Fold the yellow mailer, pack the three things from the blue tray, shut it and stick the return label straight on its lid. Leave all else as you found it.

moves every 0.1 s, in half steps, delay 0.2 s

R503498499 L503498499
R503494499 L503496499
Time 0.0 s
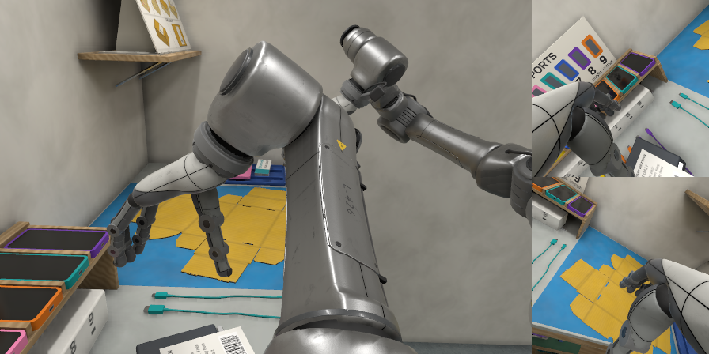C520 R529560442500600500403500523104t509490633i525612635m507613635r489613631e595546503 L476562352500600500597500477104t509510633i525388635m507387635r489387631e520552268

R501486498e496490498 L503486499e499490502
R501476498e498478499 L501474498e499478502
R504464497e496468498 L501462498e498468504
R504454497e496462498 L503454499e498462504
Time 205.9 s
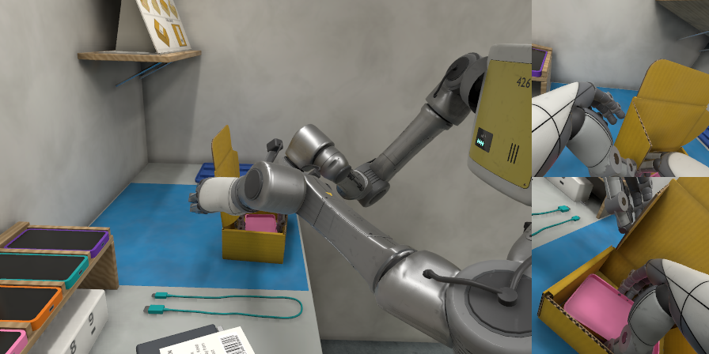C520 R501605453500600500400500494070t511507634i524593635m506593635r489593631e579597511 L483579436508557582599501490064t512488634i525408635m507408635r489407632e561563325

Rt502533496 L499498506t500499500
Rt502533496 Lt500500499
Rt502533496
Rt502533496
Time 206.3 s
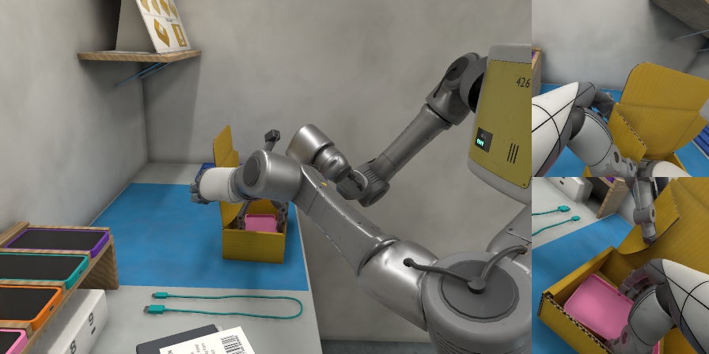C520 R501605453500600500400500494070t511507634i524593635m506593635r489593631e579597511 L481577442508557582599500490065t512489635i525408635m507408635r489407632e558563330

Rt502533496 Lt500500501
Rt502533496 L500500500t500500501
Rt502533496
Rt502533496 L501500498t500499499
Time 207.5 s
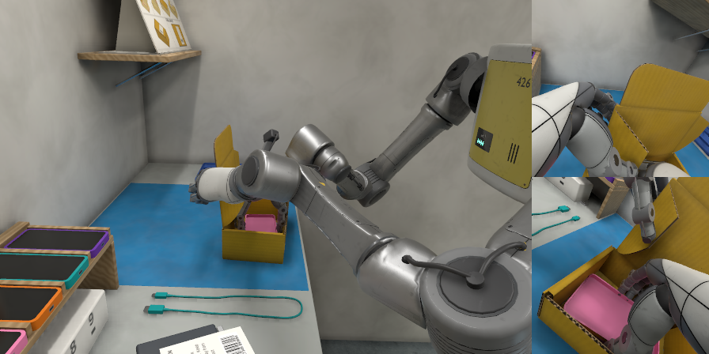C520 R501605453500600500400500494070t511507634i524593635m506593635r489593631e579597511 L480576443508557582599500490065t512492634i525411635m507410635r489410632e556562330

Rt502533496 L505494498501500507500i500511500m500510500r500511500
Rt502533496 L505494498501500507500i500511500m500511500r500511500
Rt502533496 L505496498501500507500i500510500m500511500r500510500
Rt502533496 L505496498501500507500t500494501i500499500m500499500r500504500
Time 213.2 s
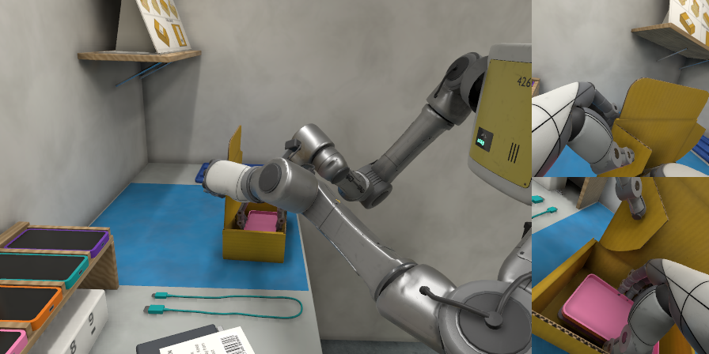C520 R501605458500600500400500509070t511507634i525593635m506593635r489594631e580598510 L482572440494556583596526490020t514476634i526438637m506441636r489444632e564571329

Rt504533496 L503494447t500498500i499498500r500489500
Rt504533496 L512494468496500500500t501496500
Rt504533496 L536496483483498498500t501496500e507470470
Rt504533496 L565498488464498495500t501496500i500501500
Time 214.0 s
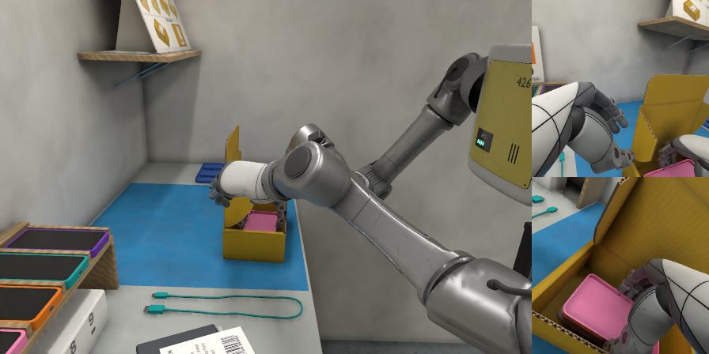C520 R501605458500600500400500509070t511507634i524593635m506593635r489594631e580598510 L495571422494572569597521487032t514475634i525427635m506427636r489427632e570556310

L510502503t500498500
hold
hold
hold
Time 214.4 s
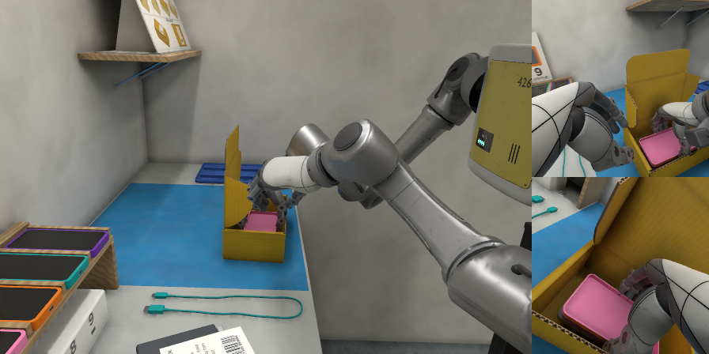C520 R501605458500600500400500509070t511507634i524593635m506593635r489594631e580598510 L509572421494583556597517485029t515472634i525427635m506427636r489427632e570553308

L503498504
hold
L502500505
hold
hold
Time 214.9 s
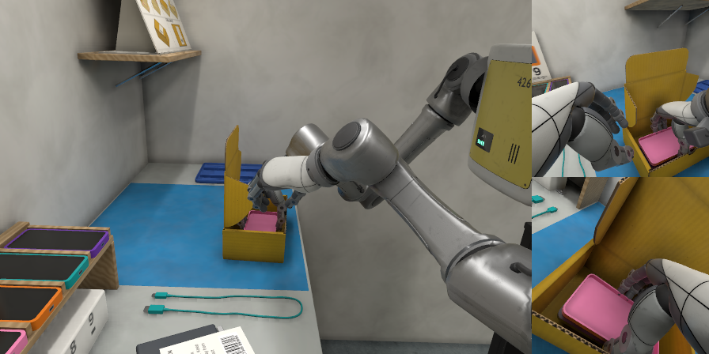C520 R501605458500600500400500509070t511507634i524593635m506593635r489594631e580598510 L509572421495583556597516484028t515471634i525427635m506427636r489427632e570553308

R502510501t505531496m500491499 Lt500499500m500501500r500501500
R502504501t502515500i499493500m500496500r500498500 Li500501500
R502498501t500499500i500500501m500500501r500501500
R502498501i500501500m500501500 L502498501
Rr500501500
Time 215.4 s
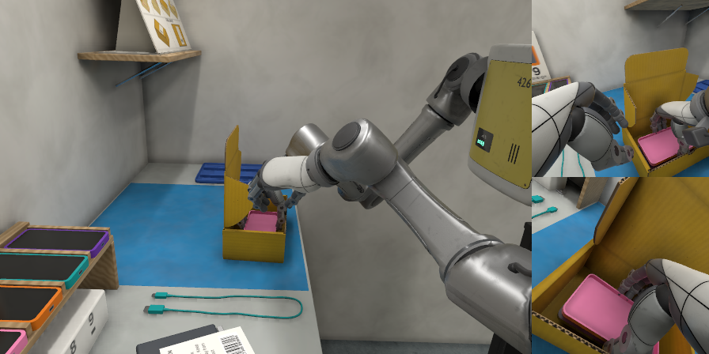C520 R501605458500600500400500509071t511507634i524593635m506594635r489594631e580598510 L509572421495583556597516484027t515471634i525427635m506428636r489428632e570553309

R504498502t500499500i500501500m500501500r500501500
R504494502i500501500m500502500r500502500
R504470502t499494500i500505500m500506500r500505500
R503442506m500507500 L503500511496500500500
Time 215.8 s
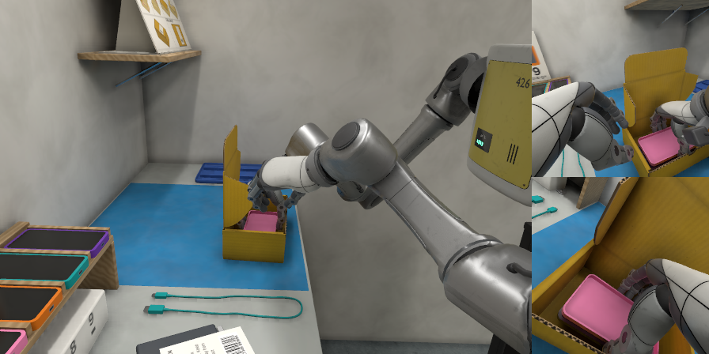C520 R501605458500600500400500509074t511505634i524595635m506595635r489595631e580598510 L509572421495583556597516484026t515470634i525428635m506428636r489428632e570553309

R511422522500498500500t499496500m500507499 L512500560472498497500
R518420543t500501500e475476523 L517502610447496493500e359460641
R527438579498498499500m500499500 L513508631438496493500e351442678
R533458610493500501500m500497500 L501516624440496494500e381442686
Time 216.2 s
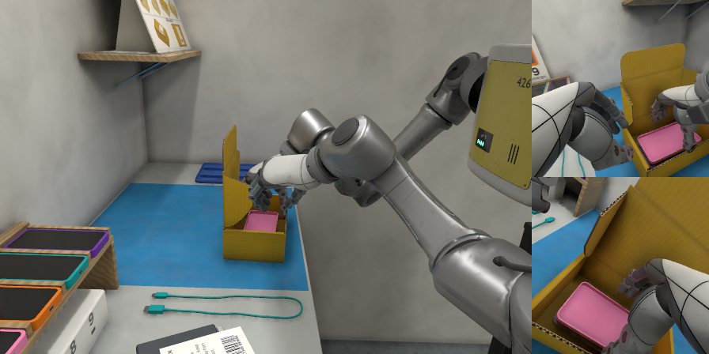C520 R502594459500600500400500509085t510500634i524600635m506602635r489600631e576596509 L510573426496587549598514484026t515470634i525428635m506428636r489428632e563552315

R535472628474500502500 L471530611453498496500e421460669
R530476637453500503500 L448544597467498499500e454478641
R523480638444500503500 L457554561480498499500
R515486632444500505500e577522538 L477558526490500502500
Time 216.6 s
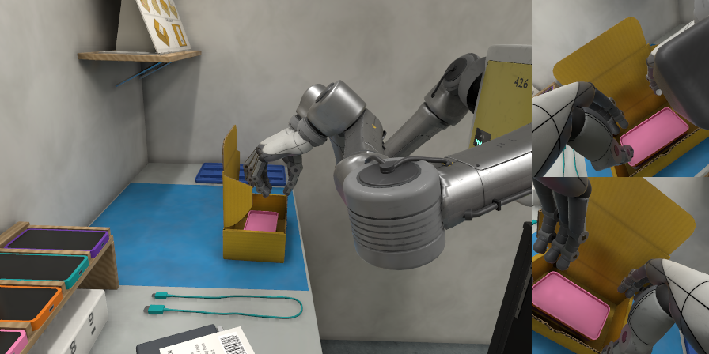C520 R507584480499600491400500508082t511502634i524600635m506600635r489600631e581596522 L508578450500599510599502483026t515470634i525428635m506428636r489428632e538542352

R500490599445502505500 L493560505
R485492564448502505500 L500562496
R453496539453502503500 L501562494
R421498522458502503500 L501560498
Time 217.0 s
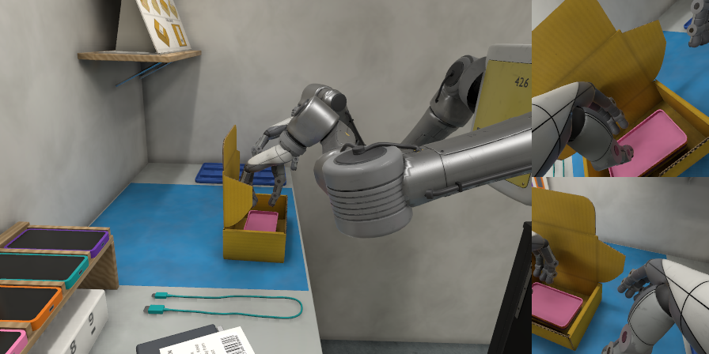C520 R510581506496587450400500507082t511502634i524600635m506600635r489600631e598601531 L502590459500600500599500483026t515470634i525428635m506428636r489428632e536545365

R389500510460502504500 L500538500
R375500503464502504500e415468472 L502514496500500500500
R418500498480502503500e440476478 L502498496
R471498494495502502500
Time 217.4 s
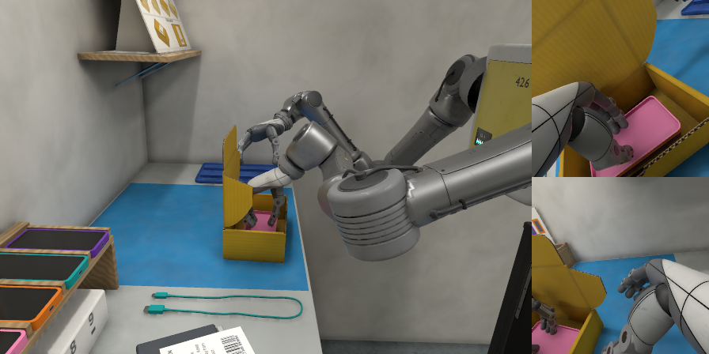C520 R494580511495565424400501507082t511502634i524600635m506600635r489600631e591599529 L502602459500600500599500483026t515470634i525428635m506428636r489428632e539552365

hold
hold
hold
hold
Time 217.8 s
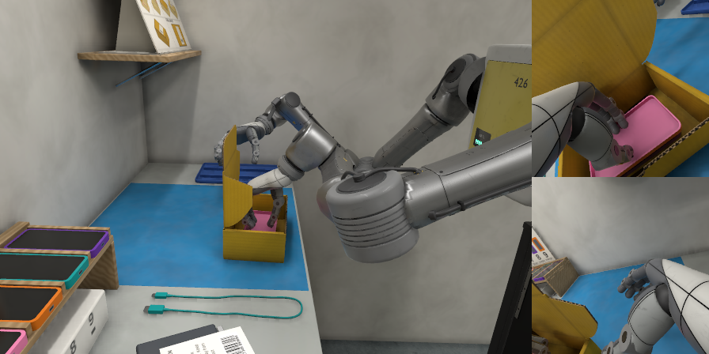C520 R483579511494557418400500507082t511502634i524600635m506600635r489600631e583596526 L502602458500600500599500483026t515470634i525428635m506428636r489428632e539552365

R500500496
L501498494e498494499
Le497492496
R502498496
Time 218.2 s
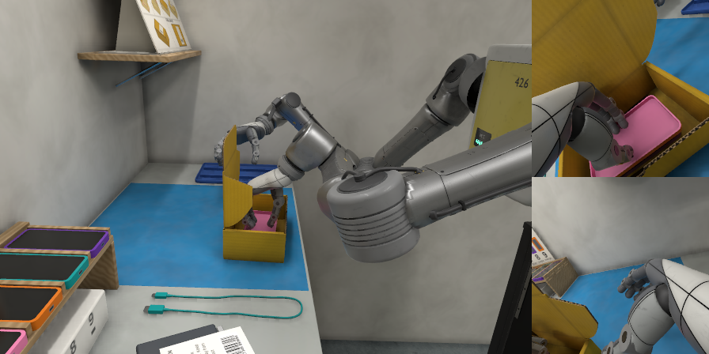C520 R482580511494557418400500508082t511502634i524600635m506600635r489600631e583596526 L501603458500600500599500483026t515470634i525428635m506428636r489428632e539552365

R502498496
hold
R490500497t500502500i501497500m500497500r500498500 L501500498
R454512494500498500500t501505500i501495500m500495500r500495500 L500506500
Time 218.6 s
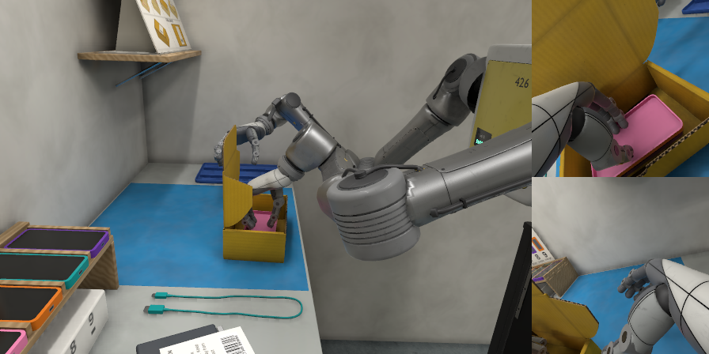C520 R482580510494557418400500508082t511502634i524600635m506600635r489600631e583596525 L501602458500600500599500483026t515470634i525428635m506428636r489428632e539551364

R428518487i500495500m500495500 L499512502
R437514474t501504500i500495500m500495500r500495500 L497514501
R465504464i500499500m500499500 L501512498
R494500456t500509500i500495500m500498500
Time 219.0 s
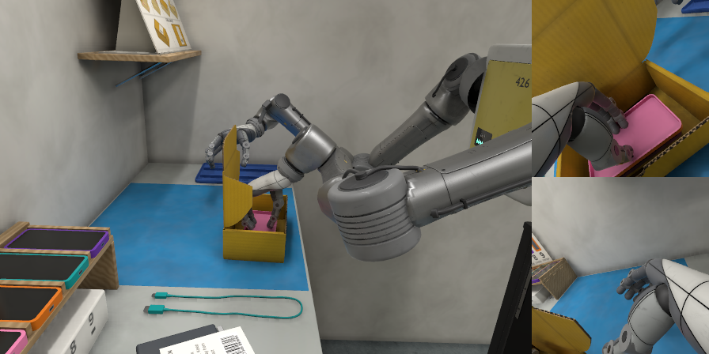C520 R474582509495557418400501506074t511506634i525596635m506595635r489596631e577592525 L501604458500600500599500483026t515470634i525428635m506428636r489428632e539552365

R515498458t500501500i500499500
R537500472t500504500i500497500m500498500 Lt500499500
R552498482t500498500i500501500m500499500 Lm501500500
R558494480 Lt500498500
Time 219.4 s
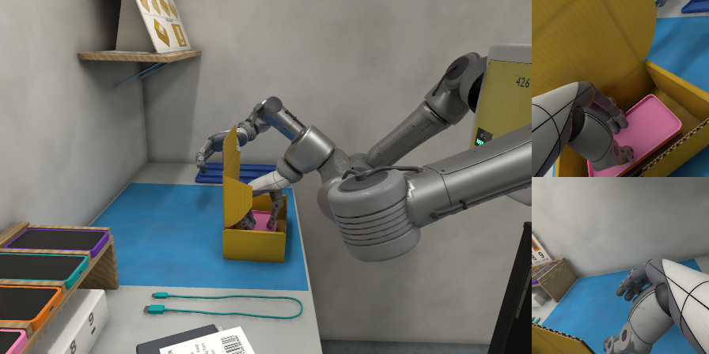C520 R470583501494557418400500507064t512512634i525591635m506593635r489593631e576593520 L501604459500600500599500483027t515471634i525428635m506428635r489428632e539552365

R552492478t499497500e529522483
R530494486t499496500
R510496494t499495500 Li500501500
Rt499494500 L502512496
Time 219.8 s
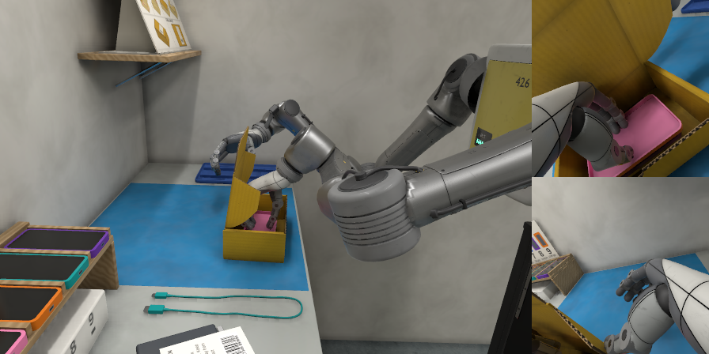C520 R482582497494558418400500508063t512513634i525592635m506592635r489593631e584599518 L501604459500600500599500483026t515471634i525428635m507428635r489428632e539552365

Rt499493500 Lm499500500
R505498491
R519494472t499492499
R531488453
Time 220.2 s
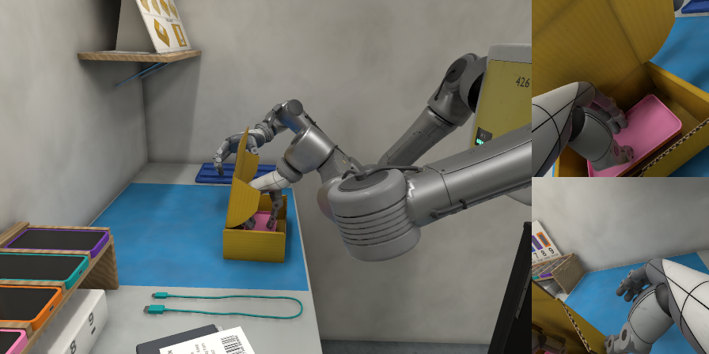C520 R483582497494557418400500507063t512513634i525592635m506592635r489593631e584599517 L501604459500600500599500483026t515471634i525428635m507428635r489428632e539552365

R525482443e515510501
R511482440e504502505 Lt500498500
R494484447t500498500
R485484456t500500501 Li501501500
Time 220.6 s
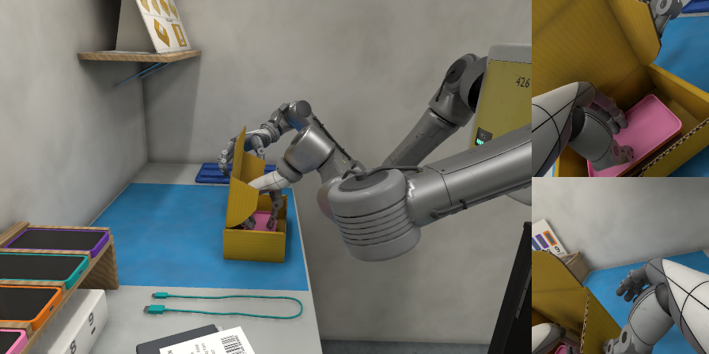C520 R487580488494558418400500507069t511507633i525592635m506592635r489593631e587601516 L501604459500600500599500483026t515471634i525428635m506428635r489428632e539552365

R489492474t500501501 Lt500498499
R498496490t500503501
Rt501504500
R501498498 L504512497
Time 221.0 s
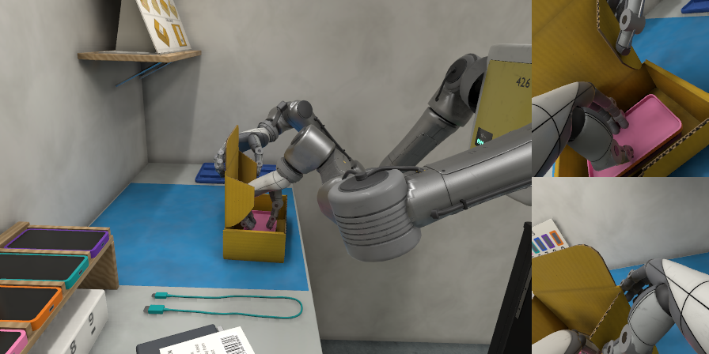C520 R485577480495557418400500507071t511505634i525592635m506592635r489593631e585601513 L501604459500600500599500483026t515471634i525429635m506428635r489428632e539552365

Rt501504500 Lt500498500i499500500
Lm501499500
Li499499500
Rt500501500i500499500
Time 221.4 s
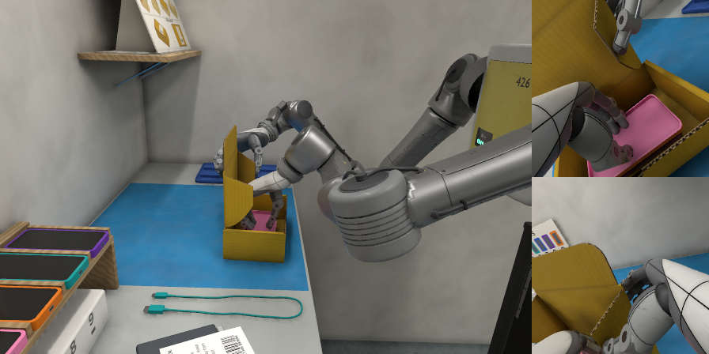C520 R485577480495557418400500507068t512508634i525592635m506592635r489593631e585601513 L501604459500600500599500483025t515470634i525429635m506429635r489428632e539552365

R494496495i500496500m500496500r500496500 Lt500499501
R481490488t500499500i500493500m500493500r500493500 Lt500500501
R483488489501502503500i500490500m500490500r500490500 Li500499501m500500501
R494490495502502505500t500501500i500489500m500490500r500490500e499498511
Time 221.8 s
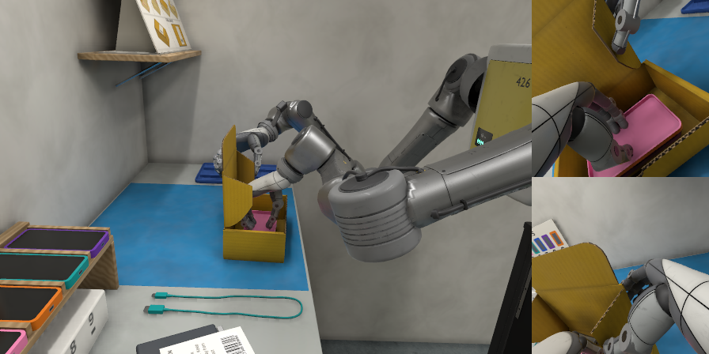C520 R485577479494557418400500507066t512509634i525591635m506591635r489592631e584600513 L501604459500600500599500483024t515469634i524429635m507428635r489428632e539552365

R503492499501500507500t500501500i500489500m500489500r500489500e510500521 Lm499500500
R506494501500500509500i500490500m500489500r500489500e512502520 Lt500501500
R506496501500500509500i500490500m500489500r500489500 Li501498500
R506496501501500507500t500502500i500498500m500496500r500494500 Lt500502500
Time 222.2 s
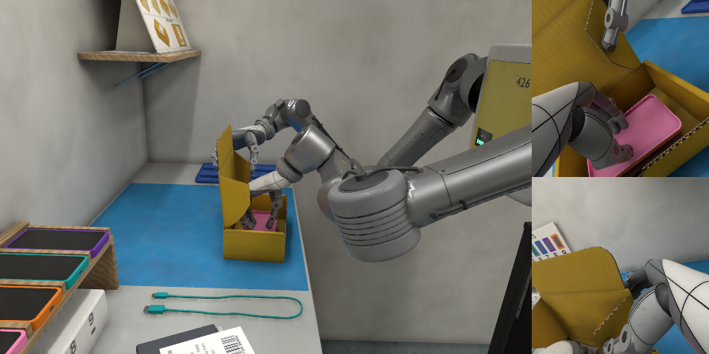C520 R483575478492558419400497507055t511507634i525577635m506578635r489579631e583599515 L501604459500600500599500483024t515469634i524429636m507428635r489428632e539552365

R507494499501500507500t501510500i499499499m500502500
R507496499500500509500t501509500
R504496500500500509500t501511499i500496499m500499499r500498500
R504494500501502507500t501509500i500494500m500496500r500495500 Lt500502501m501500500
